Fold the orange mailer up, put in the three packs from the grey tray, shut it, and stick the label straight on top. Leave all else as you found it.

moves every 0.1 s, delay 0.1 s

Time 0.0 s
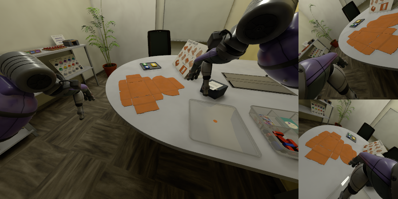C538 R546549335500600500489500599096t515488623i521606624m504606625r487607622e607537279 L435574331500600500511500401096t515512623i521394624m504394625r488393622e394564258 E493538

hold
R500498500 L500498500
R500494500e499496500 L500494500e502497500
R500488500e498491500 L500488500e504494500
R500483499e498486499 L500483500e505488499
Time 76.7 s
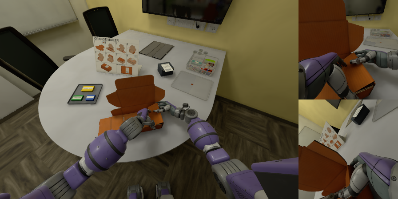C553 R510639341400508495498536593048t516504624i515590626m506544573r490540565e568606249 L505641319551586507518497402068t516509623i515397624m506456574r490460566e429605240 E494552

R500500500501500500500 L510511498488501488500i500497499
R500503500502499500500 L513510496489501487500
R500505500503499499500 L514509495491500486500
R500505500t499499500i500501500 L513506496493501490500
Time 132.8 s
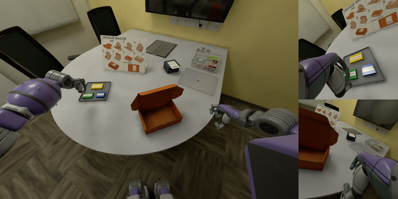C553 R583621309476597500501500600029t516517607i516577607m506543574r490540566e625553220 L394626363500600500536500407000t517461604i521448607m506455561r490457555e400568265 E494552

Lt500498499i500502499m500501505r500502504 B508542467
Lt502490495i502509494 B508540468
Lt503483490i503515489m500501501r500500501 B508539468
Lt502487492i503512491m500500497r500499498 B508538469
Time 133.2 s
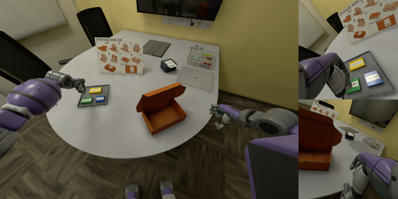C553 R583621309476597500501500600029t516517607i516577607m506543574r490540566e623553219 L394626363500600500536500407000t517459604i519449606m506456566r490458559e398568266 E494552

Lt501492495i502508495 B507537470
Lt501497498i502504498m500500497r500499498 B506535472
Lt500502501i501499501m500499497r500499498 B506534472
Li500498501m500499500 B506532474
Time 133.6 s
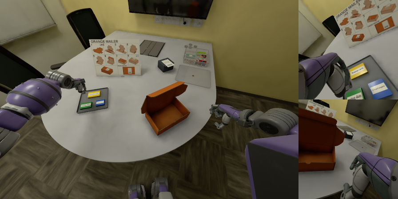C553 R583621309476597500501500600029t516517607i516577607m506543574r490540566e623553219 L394626363500600500536500407000t518460604i521449606m506455562r490457556e398568266 E494552

Lt500502501m500500503r500501502 B506530476
Lt501498498i500502498m500501505r500502504 B505527478
Lt502490494i502510493 B504525480
Lt502484490i503515489m500500501r500500501 B504522482
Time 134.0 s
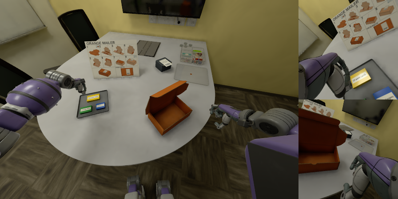C553 R583621309476597500501500600029t516517607i516577607m506543574r490540566e623553218 L394627363500600500536500407000t518460603i520449606m506456566r490458559e398568266 E494552

Lt502487493i503512492m500500497r500499498 B504520484
Lt501492496i502508496 B503516487
Lt501497498i502503498m500500497r500499498 B502514489
Lt500502501i501499501m500499497r500499498 B502511491
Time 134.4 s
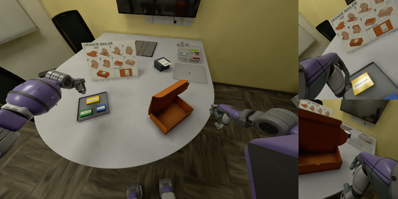C553 R583621309476597500501500600029t516517607i516577607m506543574r490540566e623553218 L394627363500600500536500407000t518460604i520449606m507456563r490457557e398568266 E494552

Lt500502501i500498501m500499499 B501508494
Lt500502501m500500503r500501501 B501505496
Lt500497498i500503498m500501505r500502503
Lt501489494i502511493r500501503
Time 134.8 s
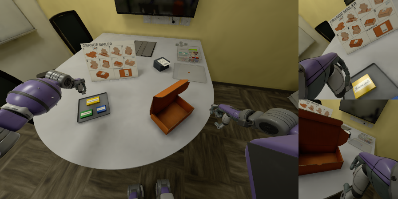C553 R583621309476597500501500600029t516517607i516577607m506543574r490540566e623553219 L394627363500600500536500407000t518461604i520448607m507456565r490458557e398568266 E494552

Lt502484490i503515489m500500501r500500501
Lt502488493i503511492m500500497r500499498
Lt502493496i502507496
Lt501498499i501502499m500500497r500499498
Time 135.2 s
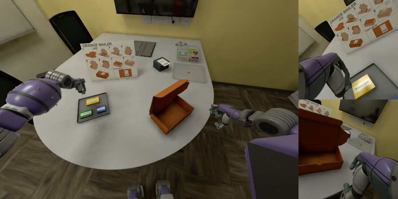C553 R583621309476597500501500600029t516517607i516577607m506543574r490540566e623553219 L394626363500600500536500407000t517459604i519449606m507456564r490457557e398568266 E494552

Lt500502501i500498501m500499497r500499498
Lt500503501m500499500r500500499
Li500499500m500500503r500501502
Lt501496498i501504497m500501505r500502504
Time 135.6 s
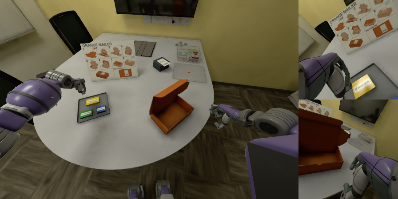C553 R583621309476597500500500600029t516517607i516577607m506543574r490540566e623553219 L394626363500600500536500407000t517462605i520448607m507455563r490457556e398568266 E494552

Lt502489495i502510494
Lt501494499i500503501m500501504
Lt502503509i499490514m499503513r500500501
Lt499526520i500465522m498487542r500500503
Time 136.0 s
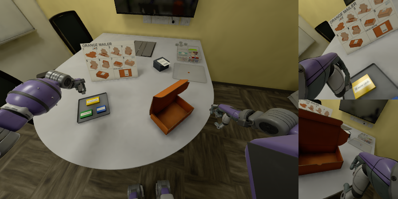C553 R583621309476597500500500600029t516517607i516577607m506543574r490540566e623553219 L394626363500600500536500407000t518460607i519447611m506458571r490459559e398568266 E494552

Lt497547517i504453515m497458554r500501505
Lt497542508i505461502m501442539r500501505
Lt499525499m502452515r500501504
Lt500512497i502490497
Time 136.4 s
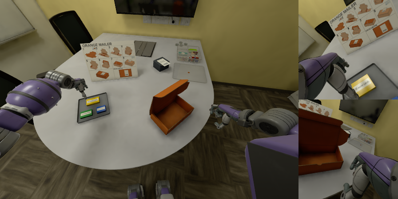C553 R583621309476597500500500600029t516517607i516577607m506543574r490540566e623553219 L394626363500600500536500407086t515505625i523400626m505410625r490460564e398568266 E494552

Lt500506498m501490499
Li500498499
Lt500495501i500501500m500500499
L501506500t499489501i500507501m500507500
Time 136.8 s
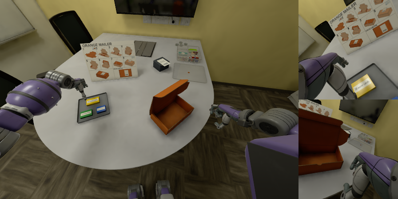C553 R583621309476597500501500600029t516517607i516577607m506543574r490540566e623553219 L394626363500600500536500407096t516512623i524394624m507395625r490460566e398568266 E494552

L501514500t499484501i500512501m500513500
L502520501t500493501i500514501m500513501
L502521501t500494500i500506500m500506500
L503521501t500498500m499500500
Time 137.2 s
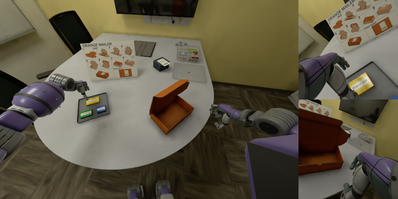C553 R583621309476597500501500600029t516517607i516577607m506543574r490540566e623553219 L395632363501600500536499407076t515499624i524408625m507408625r490460566e399569267 E494552

L502521501t500493500i500502500m500501500r500500499
L503521501t500499500i500501500m500501500r500499500
L502520501i500502500m500502500r500500501
L502520500m500502500r500500501
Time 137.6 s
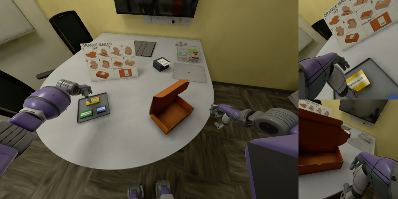C553 R583621309476597500500500600029t516517607i516577607m506543574r490540566e623553219 L396641364501600500535499406071t515495624i524409625m506409625r490460566e403573268 E494552

L501519500
L500518500
L500518500
L500513500
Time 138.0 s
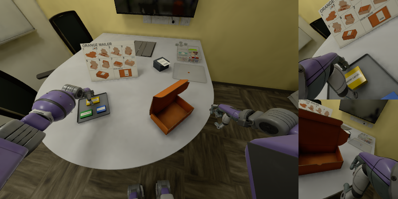C553 R583621309476597500501500600029t516517607i516577607m506543574r490540566e623553219 L396650364501600500536500407071t515496624i524410625m506410625r490460566e409576271 E494552

hold
hold
Lt500499500i500502500m500501500
Lt500493500i500508500m500507500
Lt500488500i500513500m500512500
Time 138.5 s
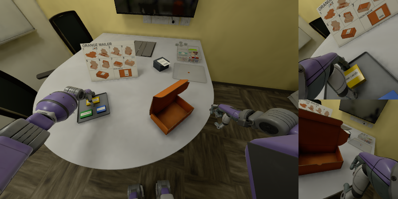C553 R583621309476597500501500600029t516517607i516577607m506543574r490540566e623553219 L396651364500600500535500407069t515495624i524411625m506411625r490460566e410576271 E494552

Lt500488500i500513500m500512500
Lt500490500i500505500m500507500
Lt500499500i499500500m500500499
Lt501494499i500502500m500501499r500500498
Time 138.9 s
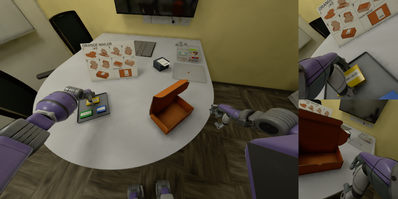C553 R583621309476597500501500600029t516517607i516577607m506543574r490540566e623553219 L396651364500600500536500407053t515488625i523420625m506420625r490460566e409576271 E494552

Lt501490499i500505500m500504499r500500497
Lt501489499m500505499r500500497
L500493500t501488499i499507499m500507499r500500497
L500482500i499507499r500500497
L499473500r500500497
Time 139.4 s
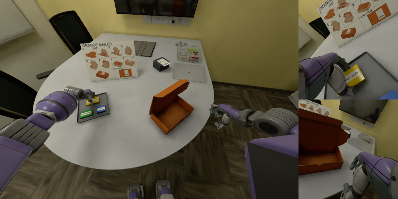C553 R583621309476597500500500600029t516517607i516577607m506543574r490540566e623553219 L396650364500600500536500407051t515487624i524421626m506421625r490460563e409576271 E494552

L500472500500501500500r500500497
L500480500
Lr500499497
L501499500500500500500
